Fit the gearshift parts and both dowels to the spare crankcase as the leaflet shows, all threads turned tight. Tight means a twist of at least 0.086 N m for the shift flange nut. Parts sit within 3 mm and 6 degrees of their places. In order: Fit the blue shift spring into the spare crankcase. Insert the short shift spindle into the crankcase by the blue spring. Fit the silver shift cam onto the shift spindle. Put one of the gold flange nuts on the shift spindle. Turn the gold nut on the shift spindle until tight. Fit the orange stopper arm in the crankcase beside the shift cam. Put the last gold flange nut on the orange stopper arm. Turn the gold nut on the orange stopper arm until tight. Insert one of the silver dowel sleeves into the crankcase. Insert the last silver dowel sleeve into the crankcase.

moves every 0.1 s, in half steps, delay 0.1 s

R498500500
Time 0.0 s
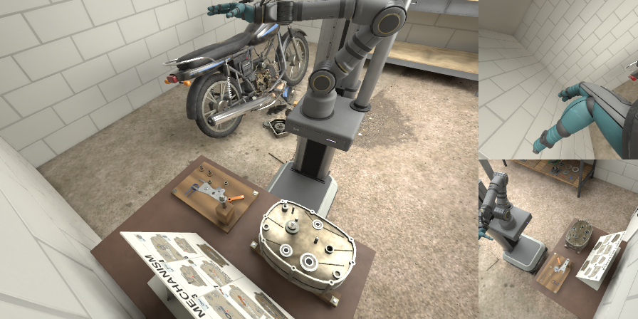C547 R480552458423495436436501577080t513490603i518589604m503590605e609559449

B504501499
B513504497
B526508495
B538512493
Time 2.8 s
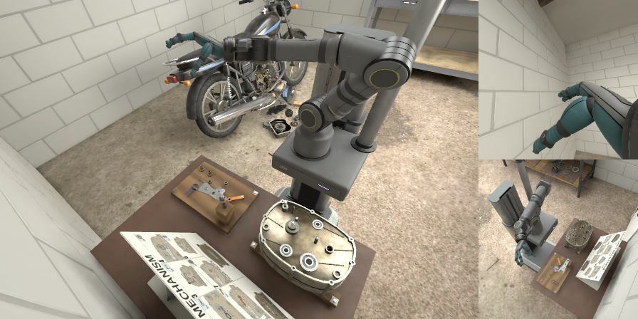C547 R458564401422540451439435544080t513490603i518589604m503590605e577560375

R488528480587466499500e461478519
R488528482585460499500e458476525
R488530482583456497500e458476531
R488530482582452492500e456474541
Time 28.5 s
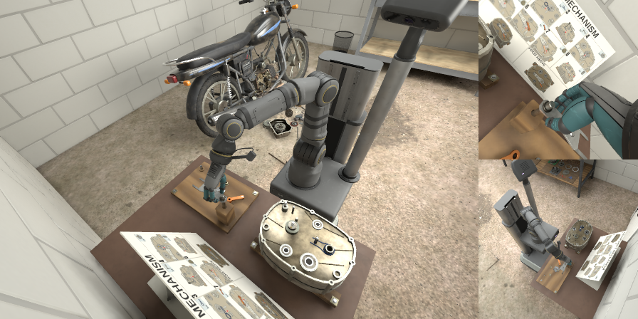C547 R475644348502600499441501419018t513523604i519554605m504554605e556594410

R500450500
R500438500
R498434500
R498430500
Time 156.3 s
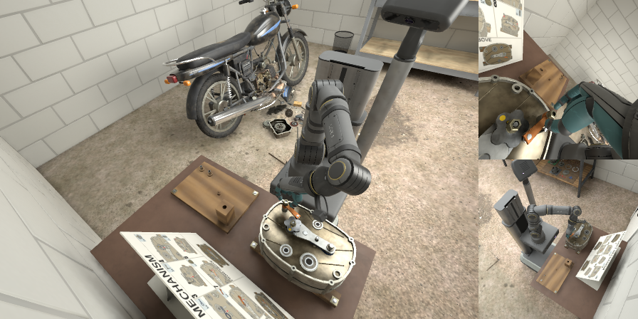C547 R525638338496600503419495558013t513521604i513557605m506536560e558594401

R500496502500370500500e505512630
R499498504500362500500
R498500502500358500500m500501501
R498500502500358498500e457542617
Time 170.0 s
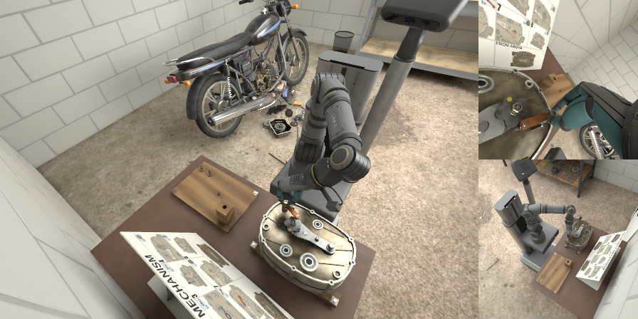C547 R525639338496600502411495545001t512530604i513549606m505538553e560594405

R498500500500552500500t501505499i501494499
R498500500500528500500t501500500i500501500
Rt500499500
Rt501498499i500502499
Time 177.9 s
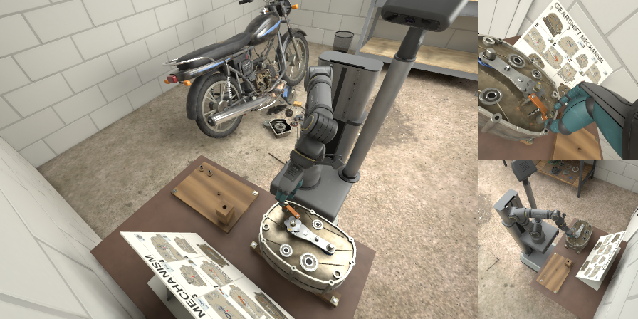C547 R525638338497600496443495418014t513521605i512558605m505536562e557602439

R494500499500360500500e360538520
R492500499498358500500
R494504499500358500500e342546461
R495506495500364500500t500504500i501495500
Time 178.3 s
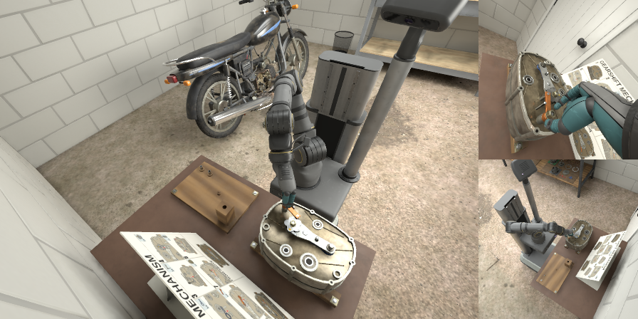C547 R525638339502600495526495404013t513521605i512558605m505536562e531609440

R499506494500382500500t500505500i501494500
R501506494500408500500t500505500
R500502498500444502500t500505500i500494500
R500502500500474502500t500504500i500494500
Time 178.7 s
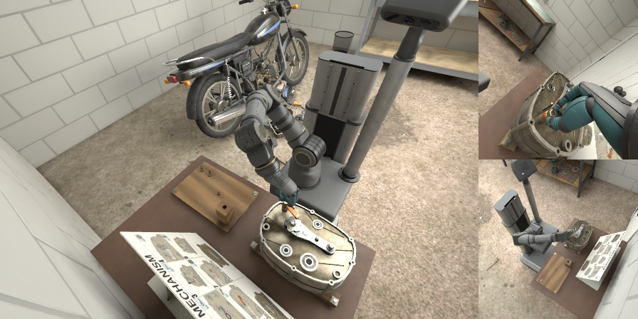C547 R525639338505600497575494434006t513526605i513553606m505536562e517614429

R500500500500492502500t499504500i500494500
R500500500500504500500i500499499
R498500500500528500500t500505498i501492497e517496524
R498500502500558500500t501511496i502487495m500500498
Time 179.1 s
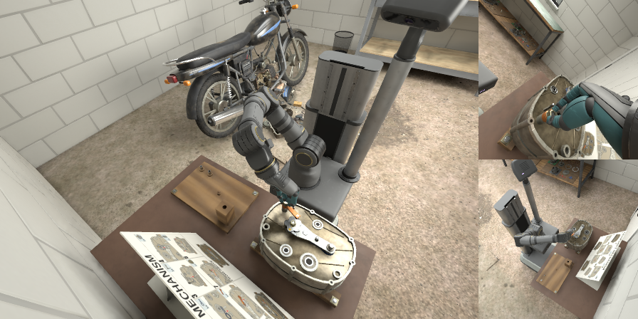C547 R525639338504600497577495436003t512528605i513551606m505536562e515615428

R498498502500590500500t502516494i503481493m500500497
R500498502500610500500e607464574
R500498502500620500500m500500497
R500500502500624500500
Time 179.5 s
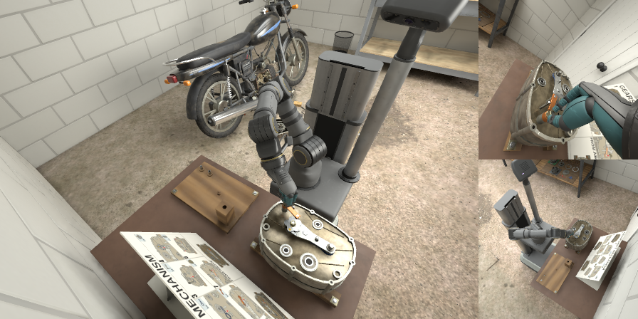C547 R525639338501600495525495403001t512530604i513550606m505537559e532609439

R500500502500624500500m500500497e639464518
R500500500500624500500
R500500500500624500500
R500500500500624500500m500500497
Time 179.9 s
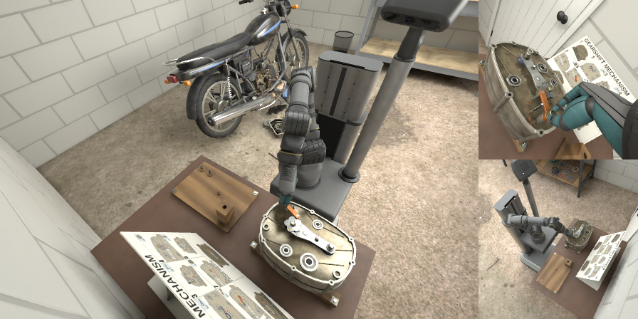C547 R525639338498600496451495413001t513530604i513550606m505537557e556603440

R500500500500624500500e571472435
R500500498500618502500
R498498498500604502500t502514495m500501498
R498500498500580502500t501509497i502488496
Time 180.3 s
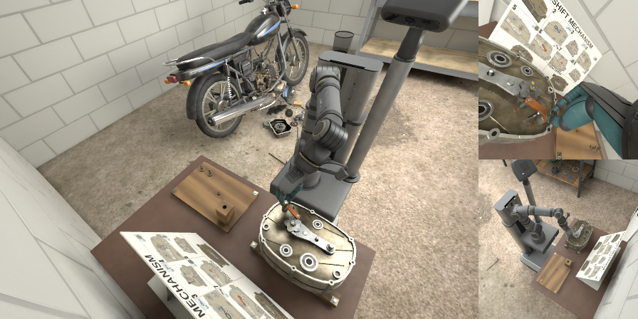C547 R525639338495600498408495461001t513530604i513550606m505537554e565599431

R498500500500548500500t500502499i500497499m500500501
R498500500500522500500t501500500i500501500
Rt501500500i500502500
Rt501499500i500502500
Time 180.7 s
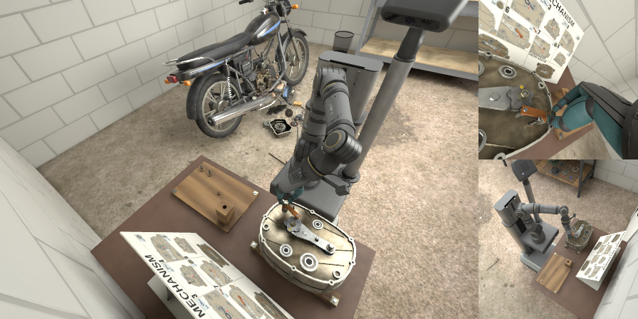C547 R525639338495600500401495489004t512528604i513551606m505537555e566596422

Rt500498500i499503500
Rt500493500i499508500m500500501
Rt500493500i500506500m500498503
Rt500496500i500504499m500499504
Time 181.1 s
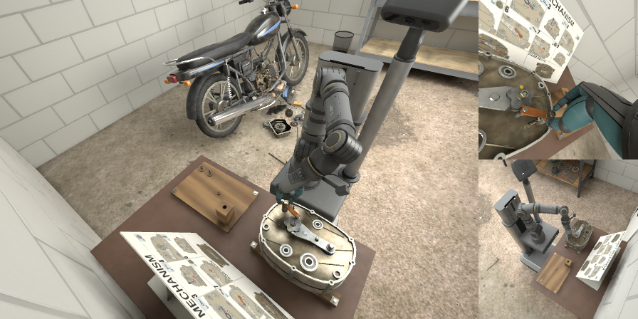C547 R525639338495600500401495489012t513522605i513557606m506537556e566596421

Rm500499504
R498498500500496500500m500500502
R498496500498472500500m500500502
R500494500498440498500m500500502
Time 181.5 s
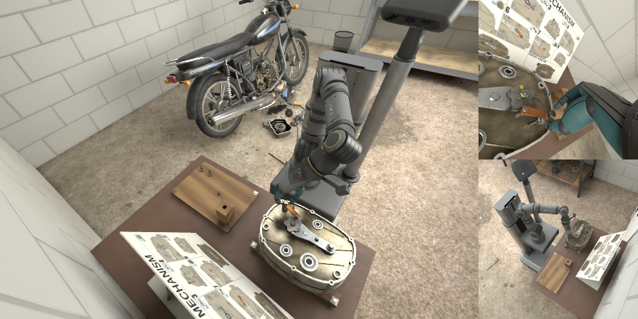C547 R525639338495600499401495484013t513521604i513558605m506536560e566597423

R500496502500404498500i500499500
R498496502500380500500e463530586
R496498501498366500500m500501501
R496498501498362500500
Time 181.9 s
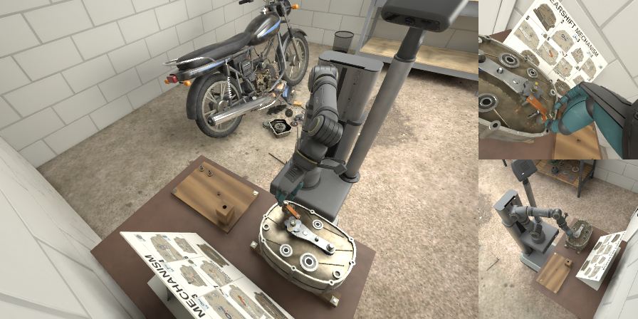C547 R525638338497600496433495426013t513521604i513558605m506536561e561601437

R494500501498362500500e374532538
R494500499500362502500
R494504499500360502500e345538482
R496506498500364502500
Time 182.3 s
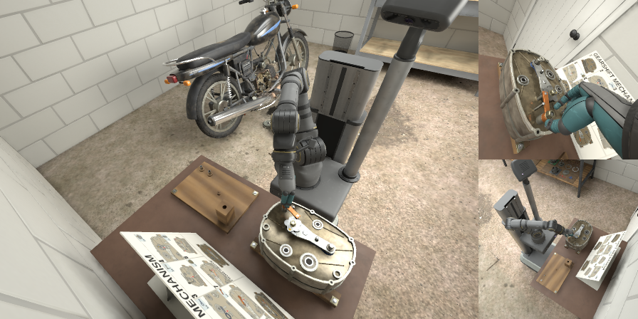C547 R525638338501600495513495401013t513521604i513558605m506536562e537607441

R497506496500380500500
R499506494500406500500t500503500i500498500
R501504496500442500500t500505500i500496500
R500502500500472500500t500505500i500496500
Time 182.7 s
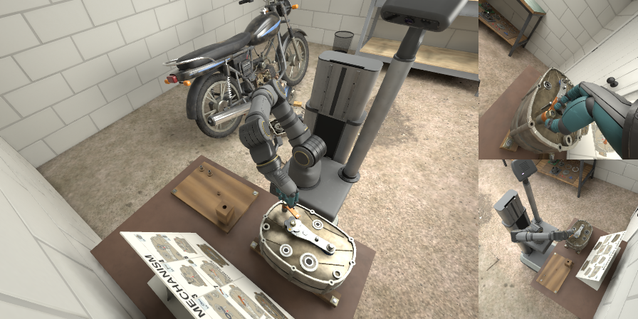C547 R525639338504600496569494427010t513523605i513556605m506536562e520612430

Rt500505500i500496500
Rt500504500i500496500
Rt500504500i500495500
Rt500504500i501495500
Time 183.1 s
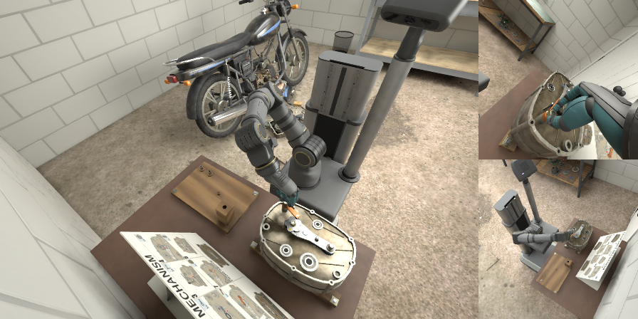C547 R525639338504600496571494430004t513528605i513552605m506536562e519613430

Rt501505499i501495499
Rt502516494i503485494m500500498
Rt503526487i505475487m500500497
Rt503529485i505472484
Rm500500497
Rt504529486
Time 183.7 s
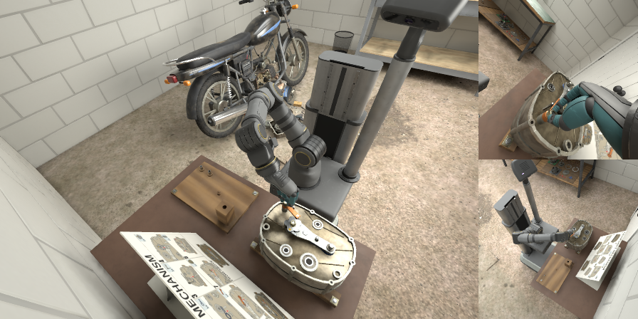C547 R525639338504600496571494430000t512530604i514549605m506537559e519613430

Ri505472485m500500497
R498498498500504500500
R498498500500526500500e518496520
R500498500500552500500m500500498
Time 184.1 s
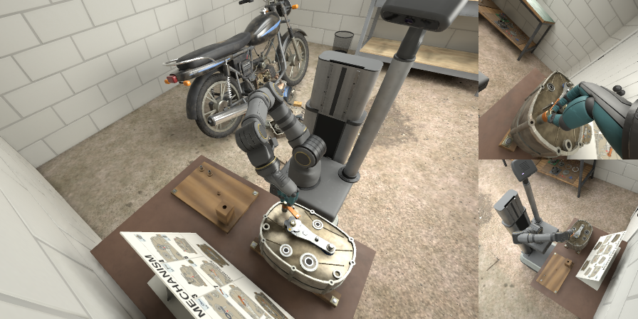C547 R525639338504600496570494429000t512530604i514549605m506537556e519612430

R500500500500572500500
R500500500500578500500
R500500500500580500500t505529485m500501498
R500500500500578500500
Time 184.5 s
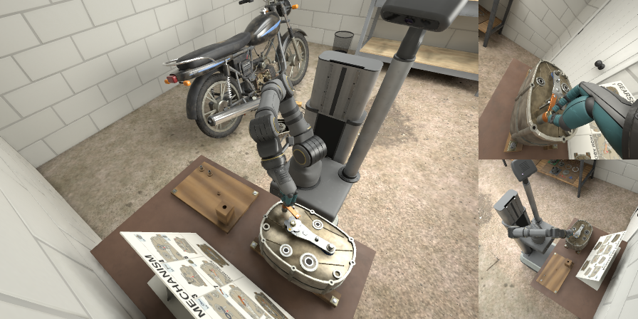C547 R525639338502600495528494404000t511530604i514549605m506537554e533608439

R498500500500578500500e584480519
R498500498500576500500
R498500498500570500500t507529486
R498500500500564500500
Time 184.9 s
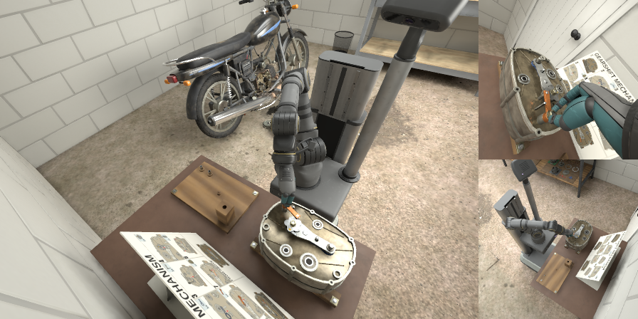C547 R525639338499600494486494401000t510530604i514549605m506538553e545605442

R498500500500558498500
R498500500500556498500t509529485i505473485
R498500500500556498500
R498500500500556500500
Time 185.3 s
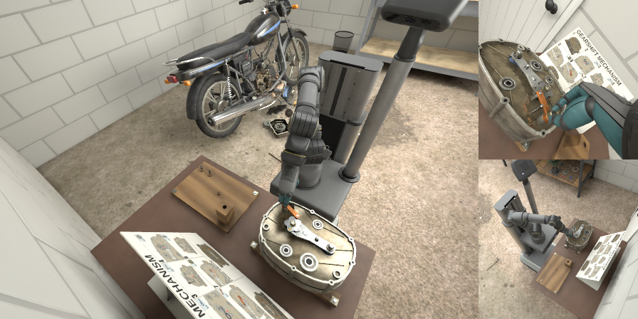C547 R525639338498600495448495415000t510530604i514549605m506538553e559602439

R498500500500556500500e535488476
R498500500500556500500
R496500499500556500500
R496500501500556500500t512529485
